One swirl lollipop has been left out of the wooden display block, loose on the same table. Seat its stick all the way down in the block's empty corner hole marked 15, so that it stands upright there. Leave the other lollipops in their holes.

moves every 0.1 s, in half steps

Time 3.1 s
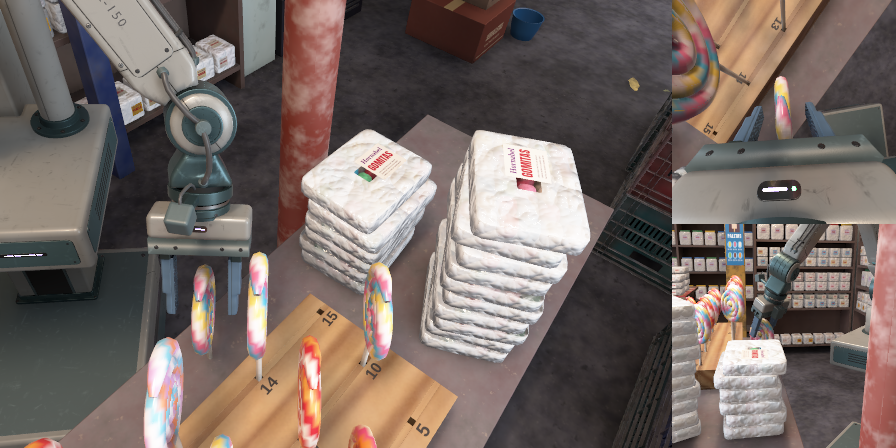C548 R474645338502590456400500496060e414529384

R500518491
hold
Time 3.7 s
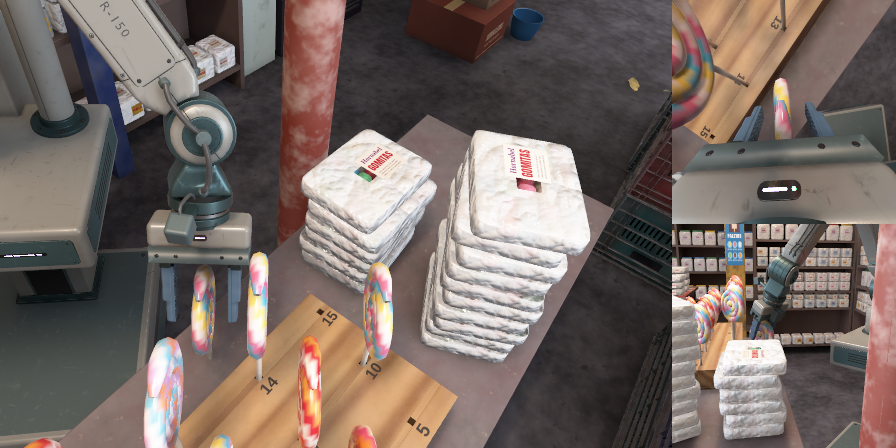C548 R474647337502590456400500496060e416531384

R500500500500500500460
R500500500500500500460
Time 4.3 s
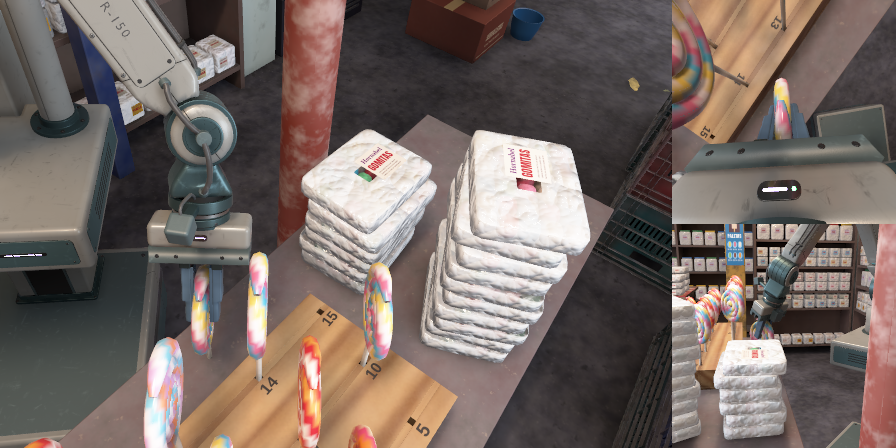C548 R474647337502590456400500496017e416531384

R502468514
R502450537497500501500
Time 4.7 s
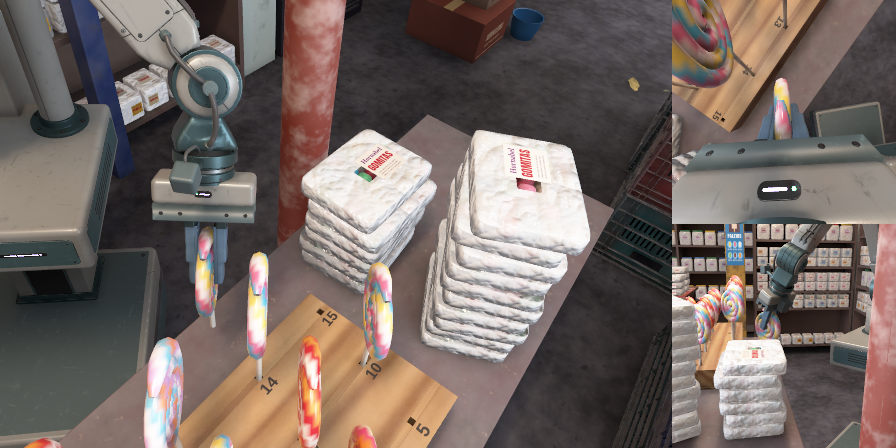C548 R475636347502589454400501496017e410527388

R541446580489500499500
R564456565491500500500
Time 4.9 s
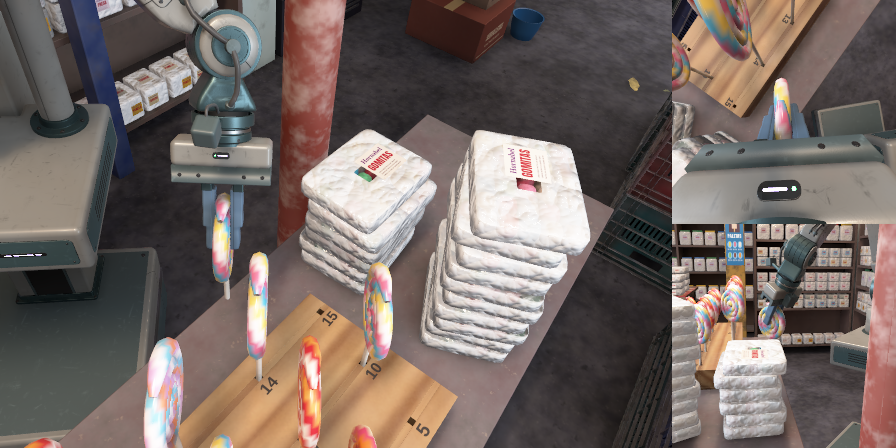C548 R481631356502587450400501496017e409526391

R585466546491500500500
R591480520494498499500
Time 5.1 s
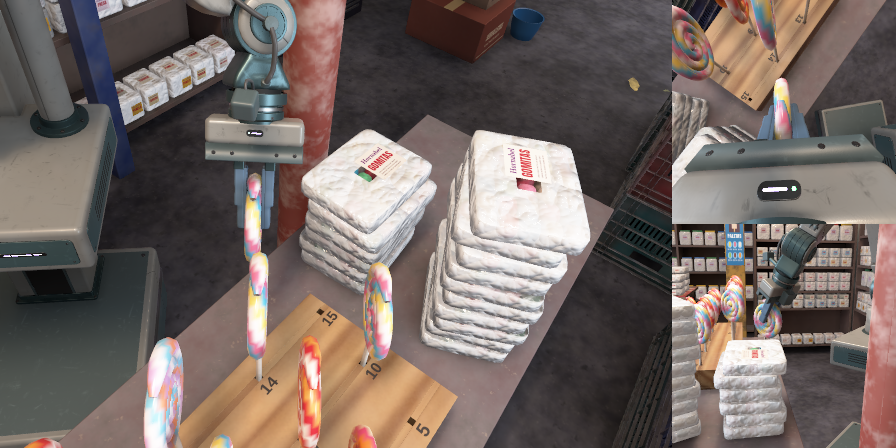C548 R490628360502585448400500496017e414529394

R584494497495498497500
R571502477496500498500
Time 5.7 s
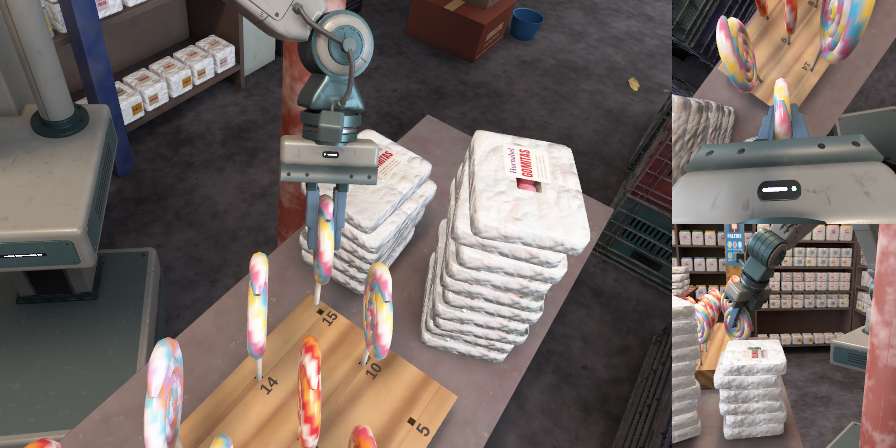C548 R510629352503584446400501495017e429540391

hold
hold
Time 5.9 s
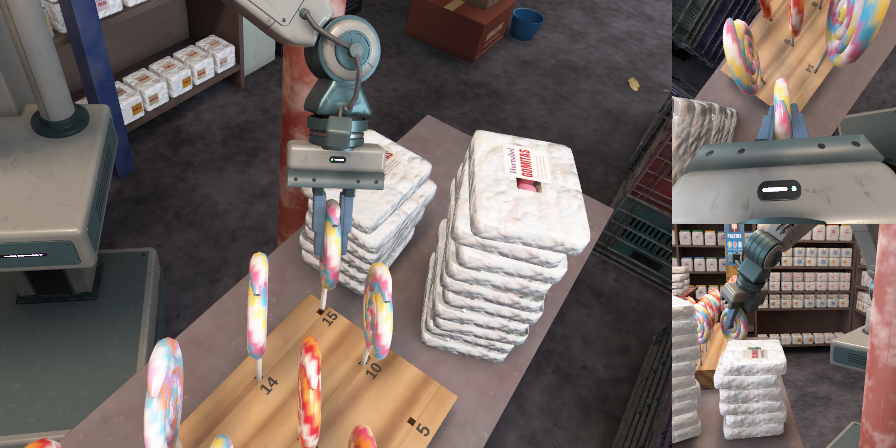C548 R511629352503584446400501495017e431541391

hold
hold
R500498500
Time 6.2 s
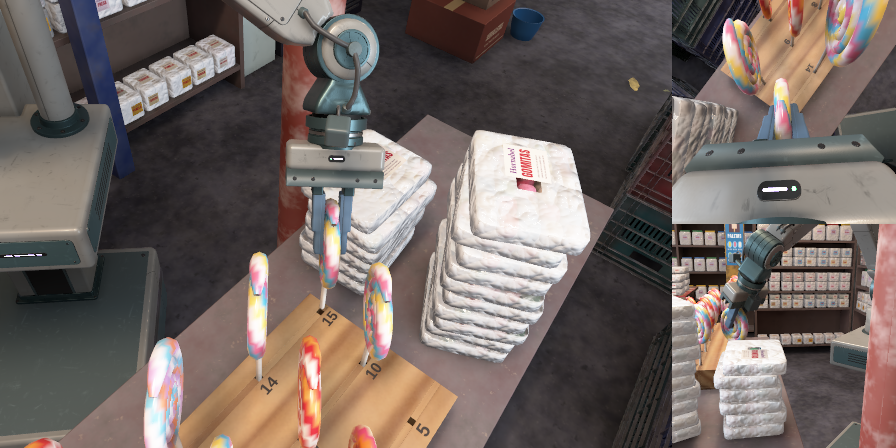C548 R511629352503584446400501495017e431541391

hold
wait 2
R498502499
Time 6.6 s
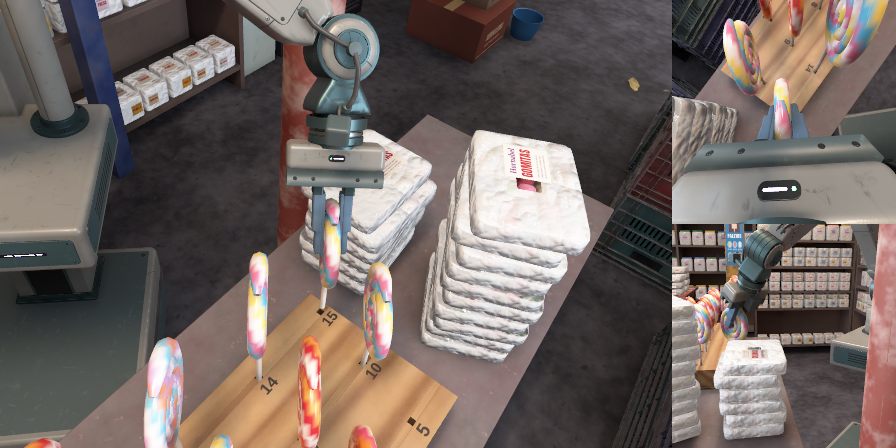C548 R511629352503584446400501495017e431541391

R499506497
R499508497
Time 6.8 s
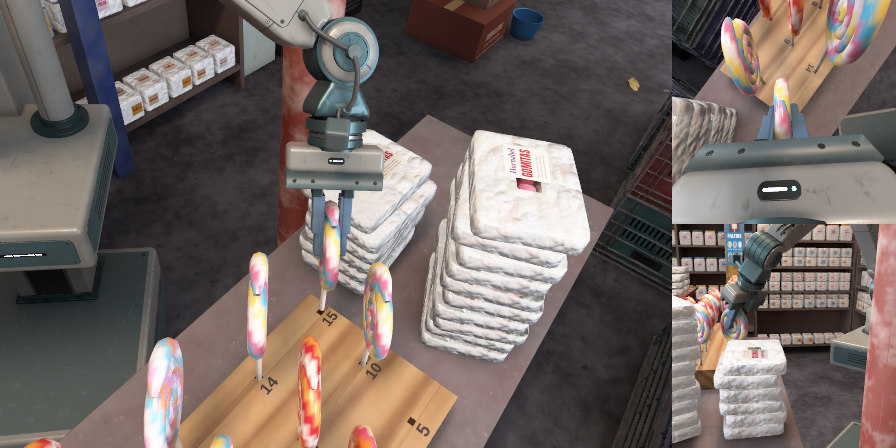C548 R511630351503584446400501495017e431541391

R499508497
R498508499
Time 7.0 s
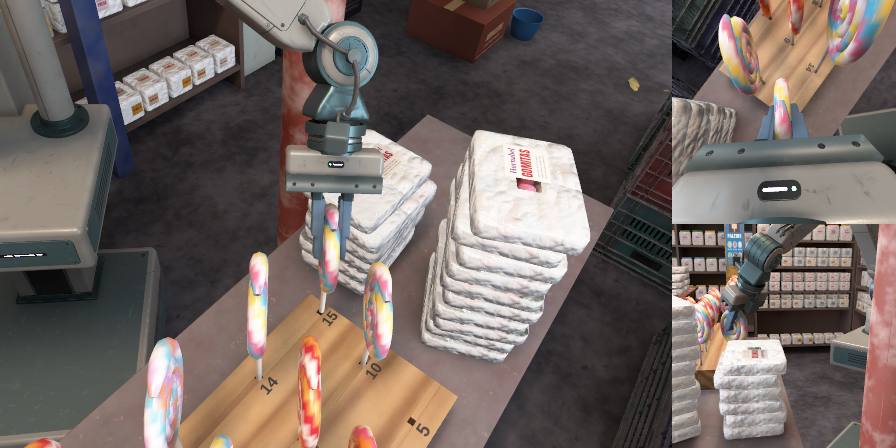C548 R511631351503584446400501495017e431541391

R498508499
hold
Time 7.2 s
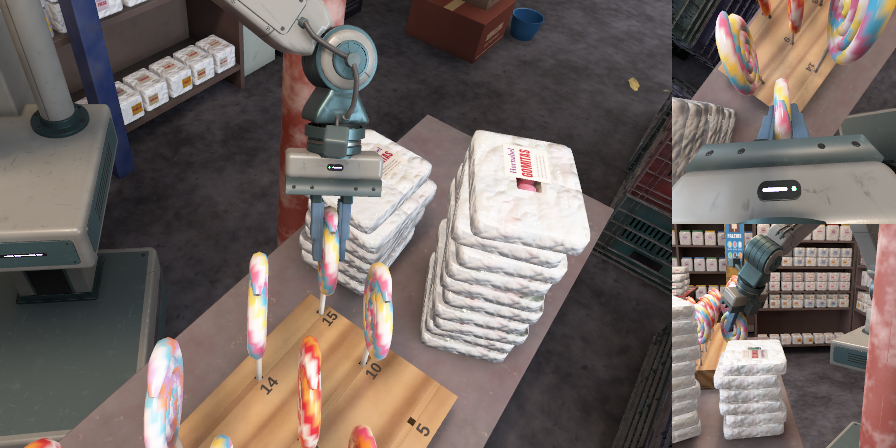C548 R511632351503584446400501495017e432541391

R499502502
R500502504
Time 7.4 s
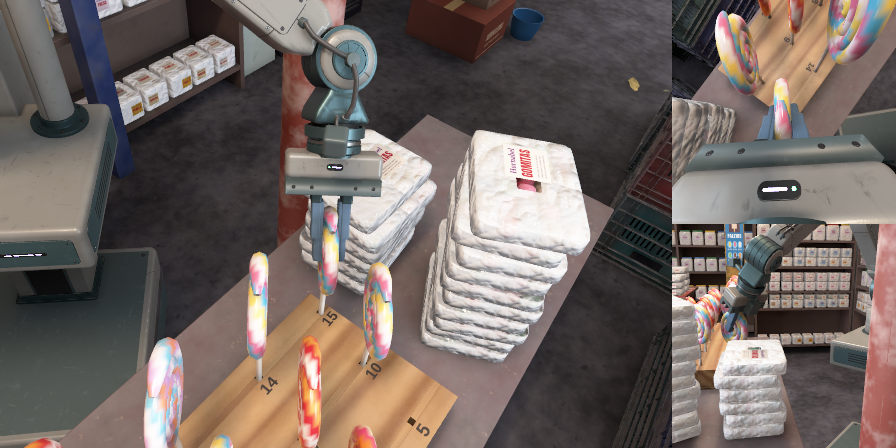C548 R511632351503584445400501495017e432542391

R499502506
R499502506
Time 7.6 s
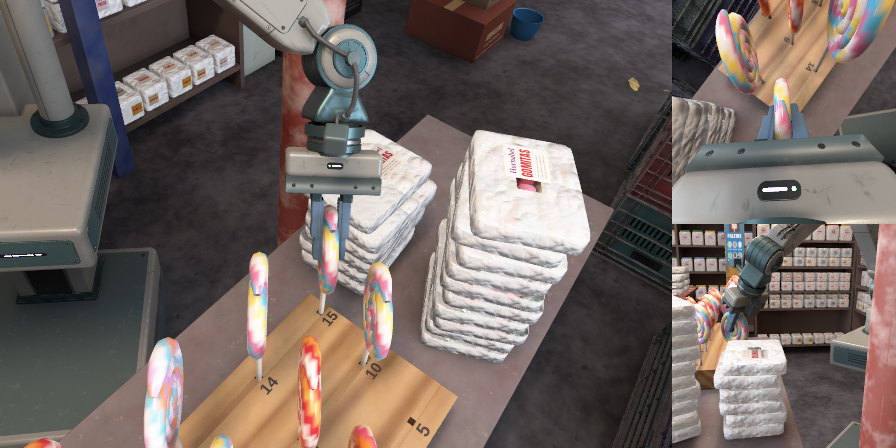C548 R511632352503583445400501495017e432542391

hold
R498502504
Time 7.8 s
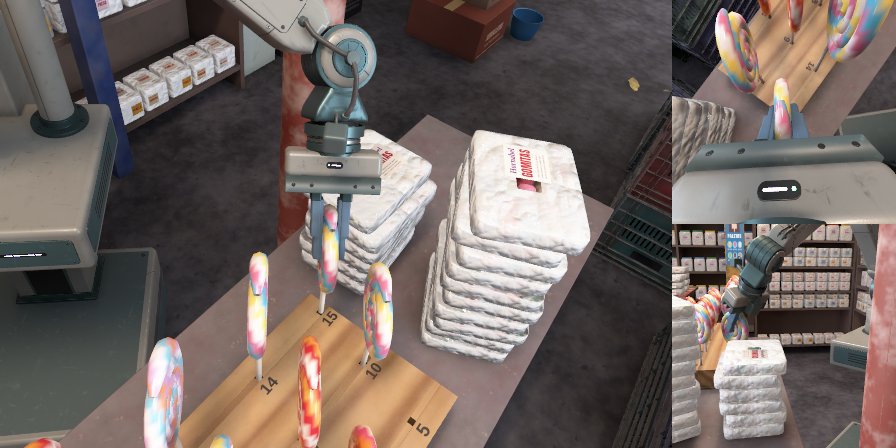C548 R511632352503583445400501495017e432542391

R499504502
R501506498504500500500
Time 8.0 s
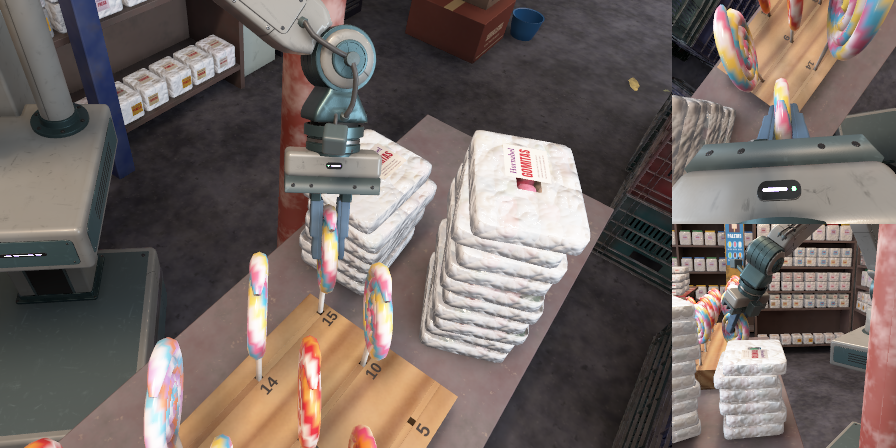C548 R511633352503584446400501495017e432542392

R502504492506500501500
R500504491507500499500
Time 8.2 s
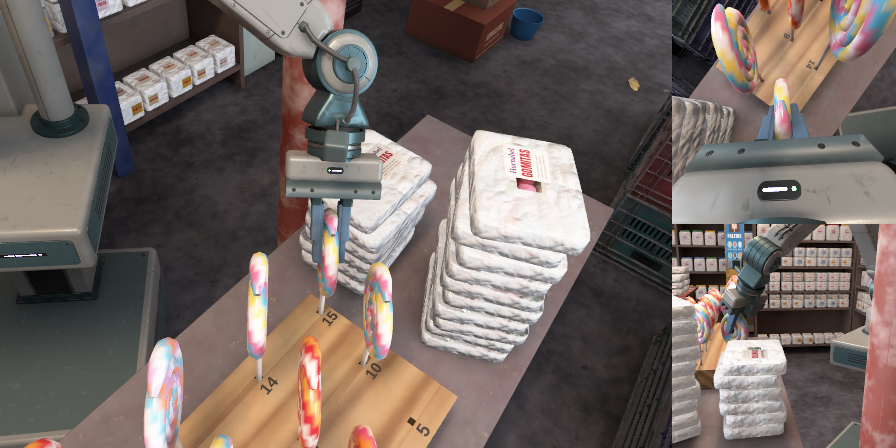C548 R511633351503585448400501495017e432542390

R500504491507500499500
R502504492506500501500
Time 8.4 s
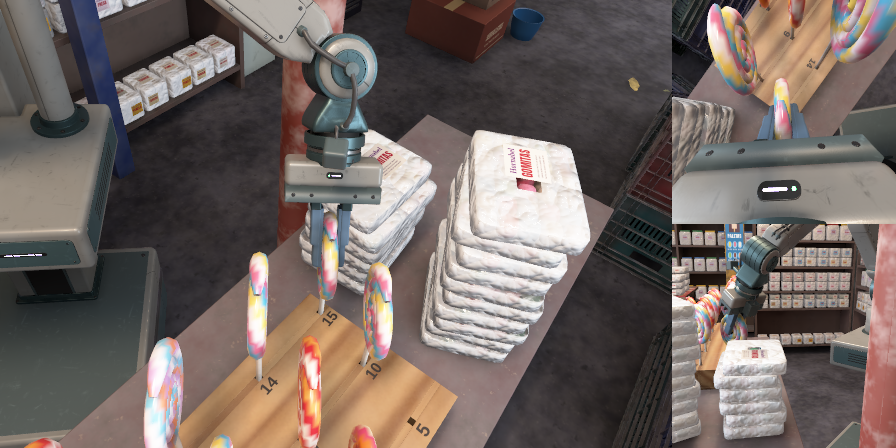C548 R511634350503587450400501495017e432542389

R502506492506500501500
R501508494506500501500
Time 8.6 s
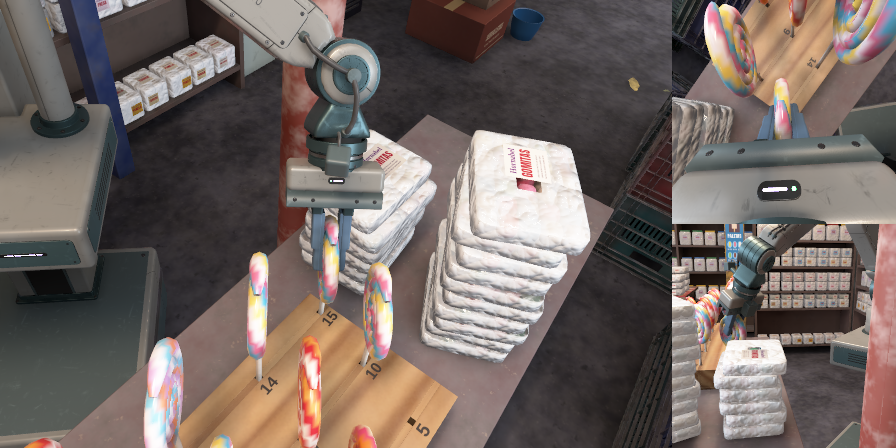C548 R511635350502588452400500495017e432542387

R499506493504500500500
R501508494504500500500
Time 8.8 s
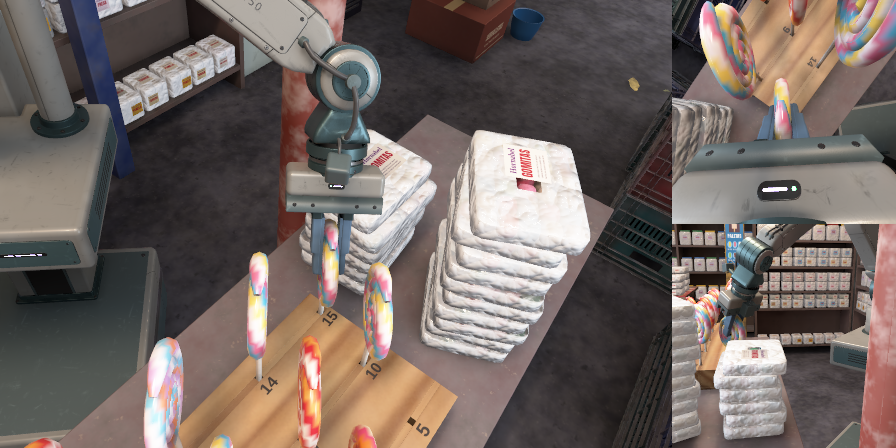C548 R511636349502589454400500495017e433543386

R501508494504500500500
R500510496
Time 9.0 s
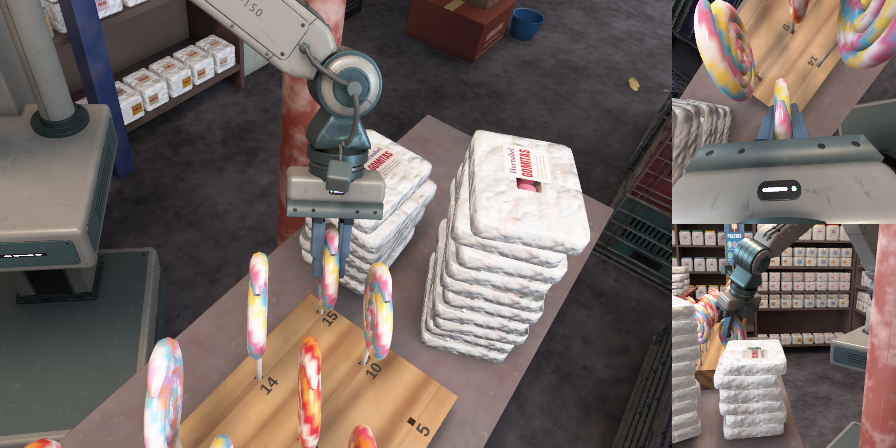C548 R511636349502590456400500495017e433543385

R501510498501500498500
R500510500
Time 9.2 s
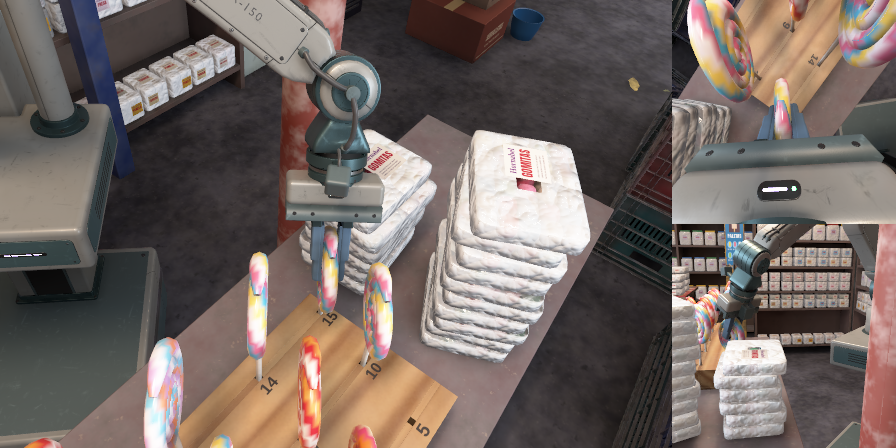C548 R511638348502590456400500496017e433544385

R500510500
R500510500
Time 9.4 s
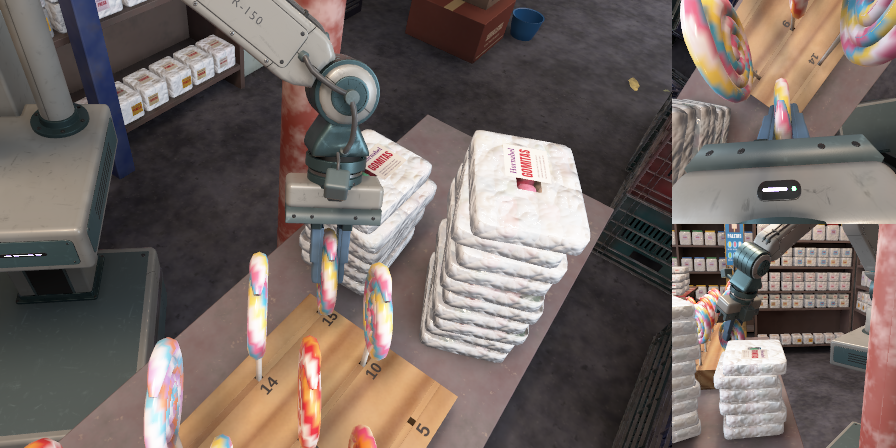C548 R511639348502590456400500496017e434544385

R500512500
R501512498
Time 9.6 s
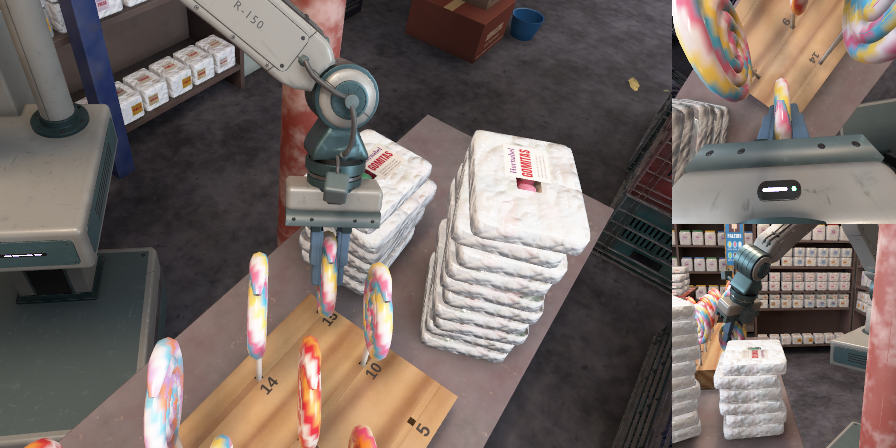C548 R511641348502590456400500495017e434544385

R501510498
R501508498
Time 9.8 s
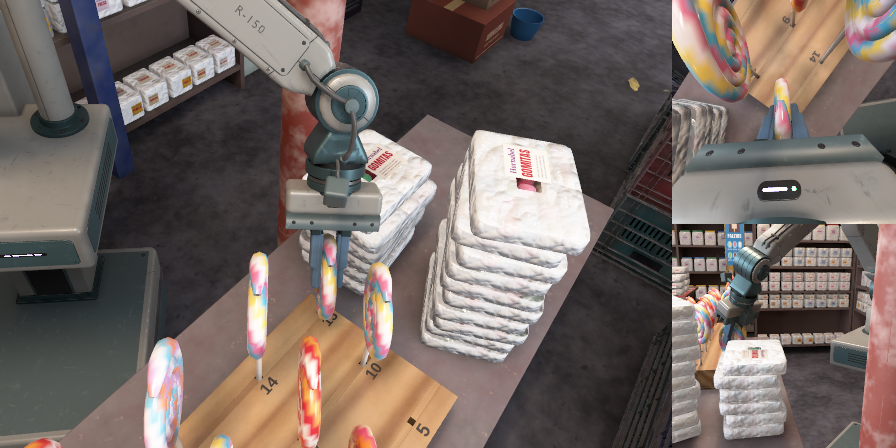C548 R511642348502590456400500495017e435545385

R500510500
R500510500
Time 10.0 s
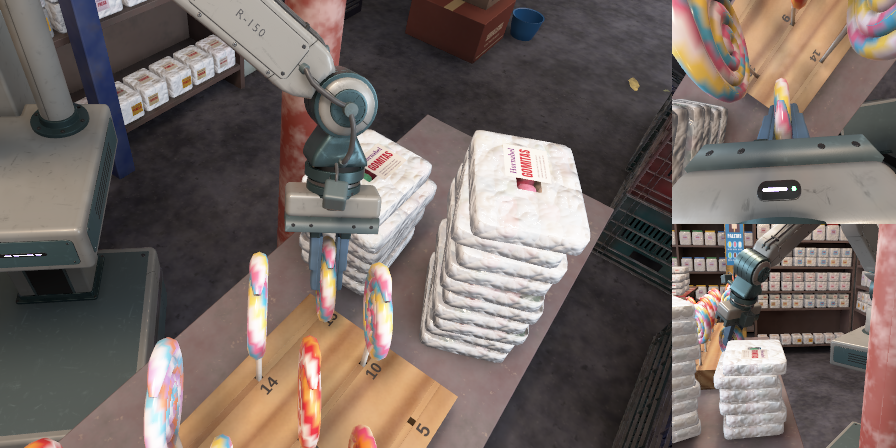C548 R511643348502590456400500496017e435545385

R500510500
R501508498
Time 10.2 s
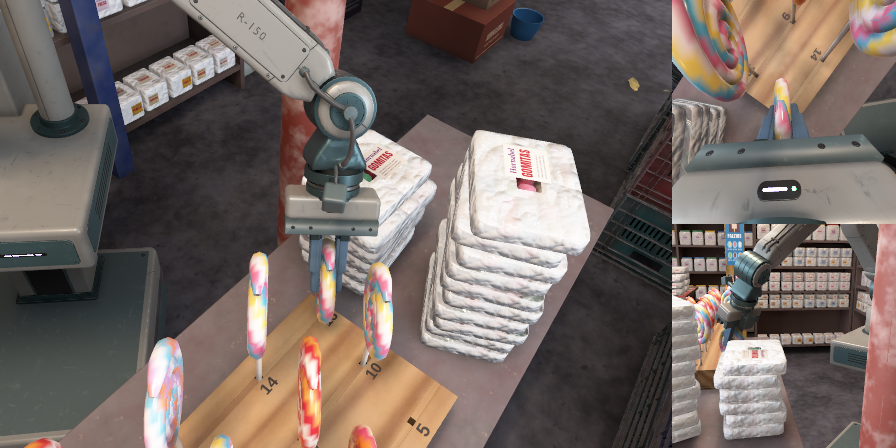C548 R511644348502590456400500495017e435546385

R501506498
hold
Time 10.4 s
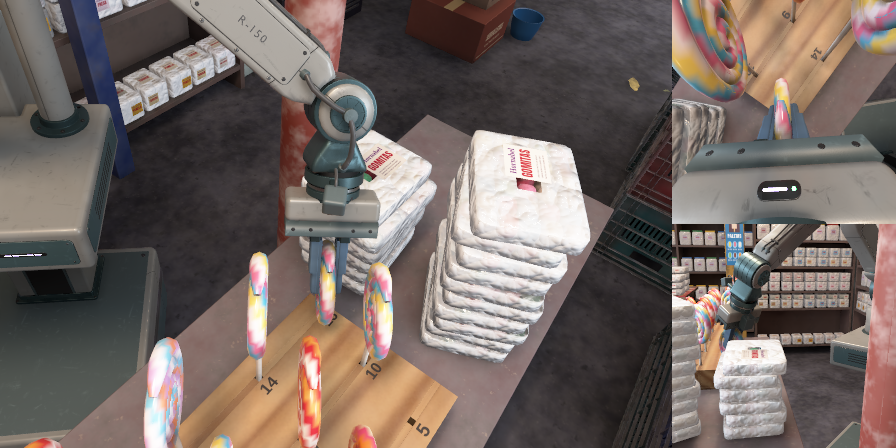C548 R511645348502590456400500495017e436546385

R501502498
hold
hold
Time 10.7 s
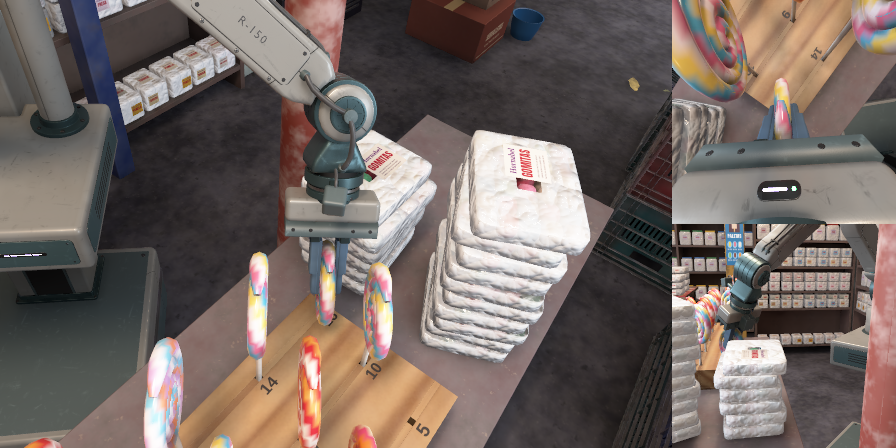C548 R511645348502590456400500496017e436546385

R501502498500500500535
hold
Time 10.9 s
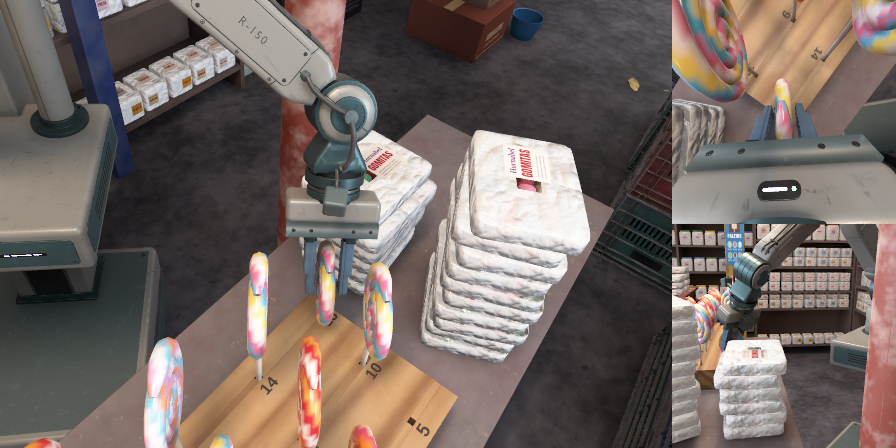C548 R511645348502590457400500496046e436546385

hold
hold
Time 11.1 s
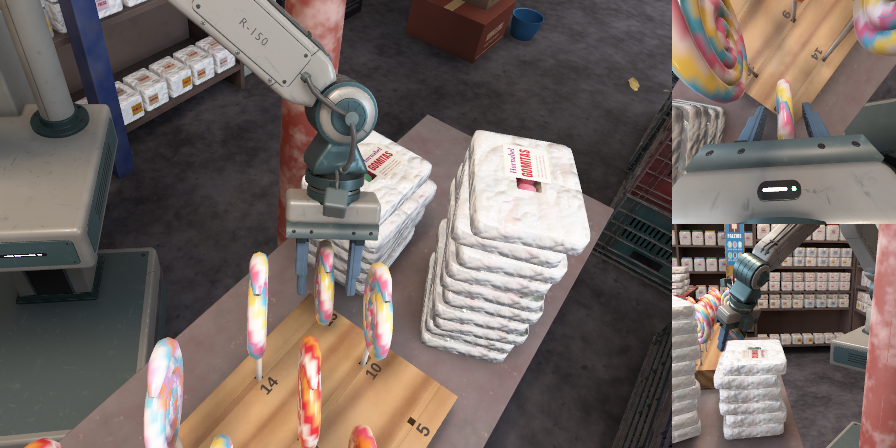C548 R511645348502590456400500496052e436546384

R498494504
R498476513
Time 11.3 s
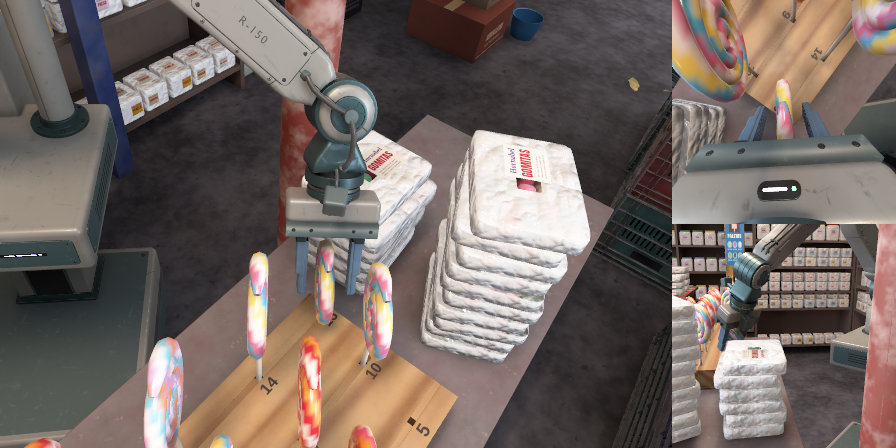C548 R511644349502590456400500496052e436546385

R498454523
R499432533
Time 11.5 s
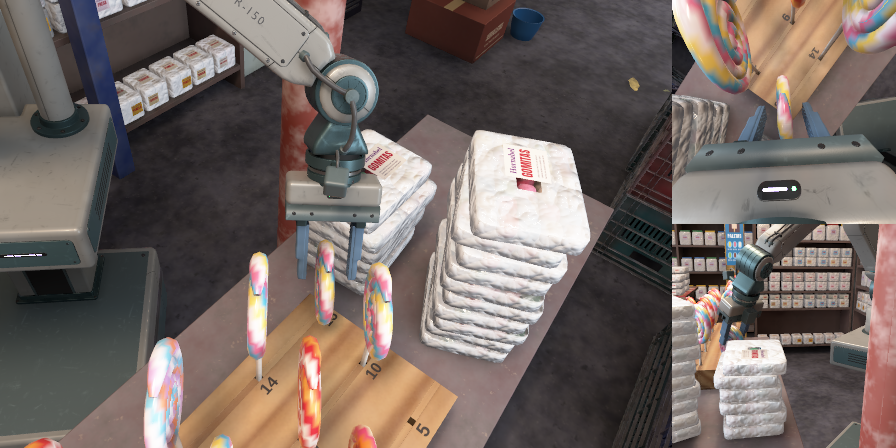C548 R511638351502590456400500495052e434544386

R499418539
R499414542
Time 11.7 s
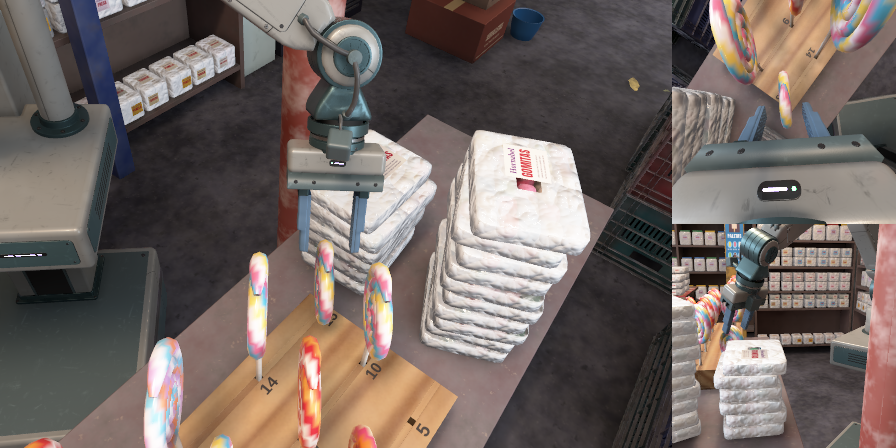C548 R511629356502590456400500495052e431541388

R499420539
R498438530
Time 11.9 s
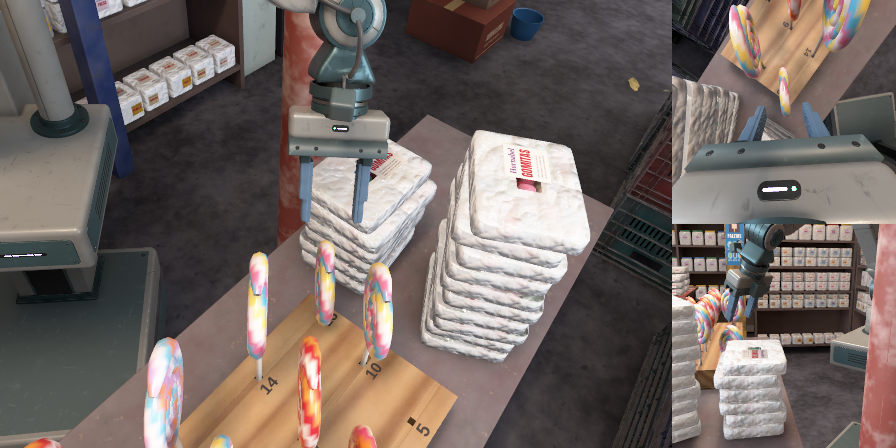C548 R511621360502590456400500495052e428538389

R498458521
R500480509
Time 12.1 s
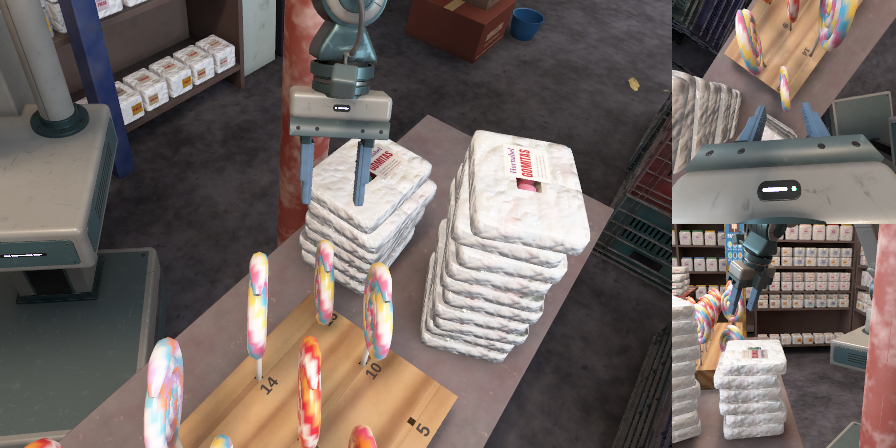C548 R511617362502590456400500495052e426537390

R499494502
hold
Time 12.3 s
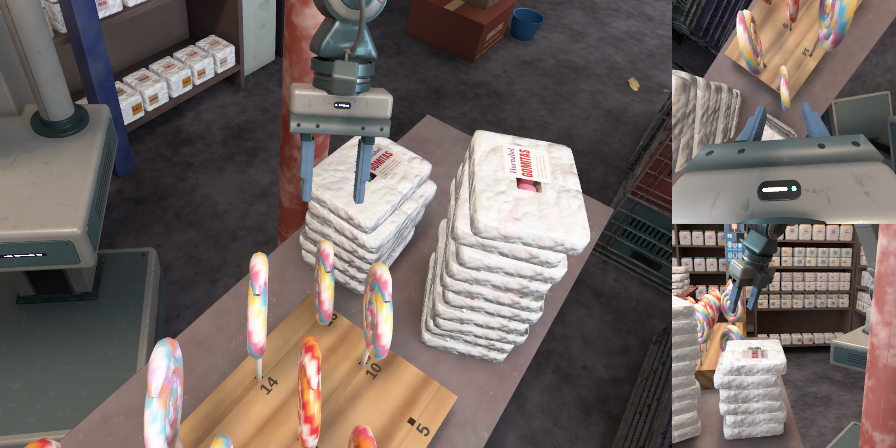C548 R511617362502590456400500496052e426537390

hold
hold
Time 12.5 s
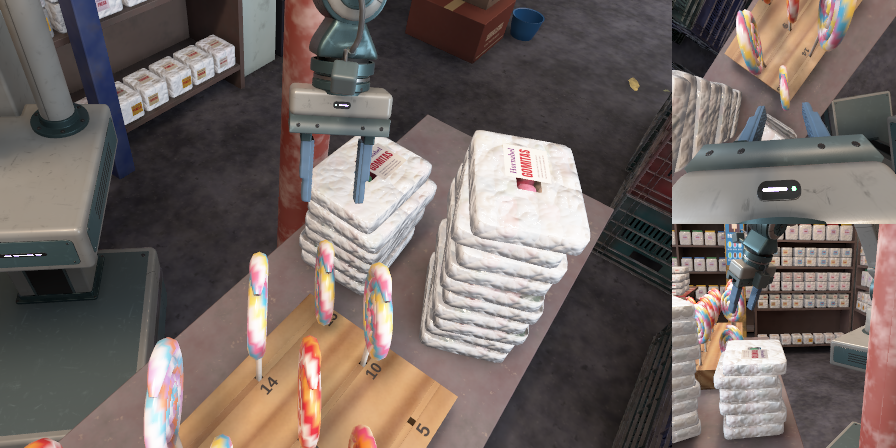C548 R511617362502590456400500496052e426537390

hold
hold
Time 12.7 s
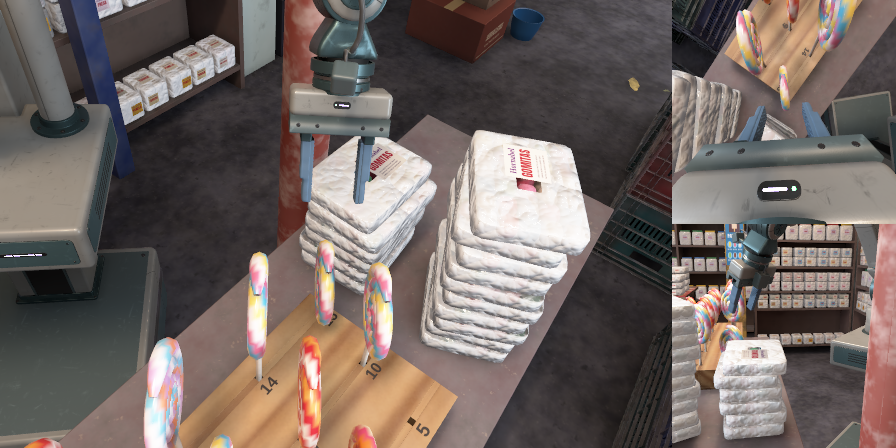C548 R511617362502590456400500496052e426537390

hold
hold
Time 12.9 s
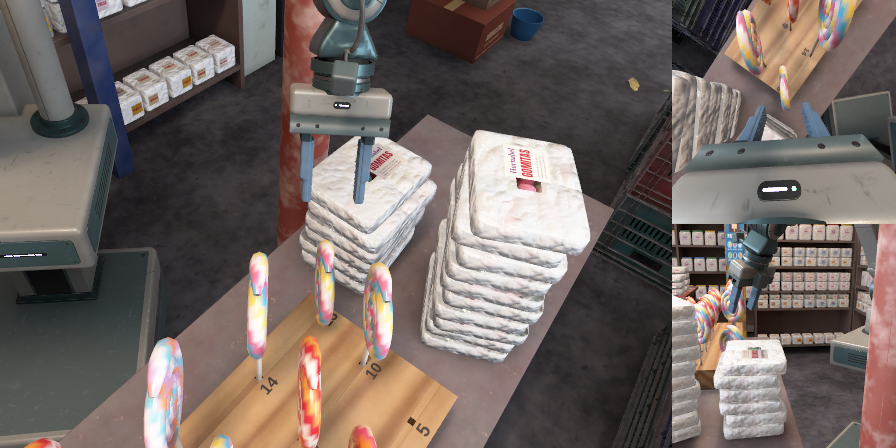C548 R511617362502590456400500496052e426537390

hold
hold
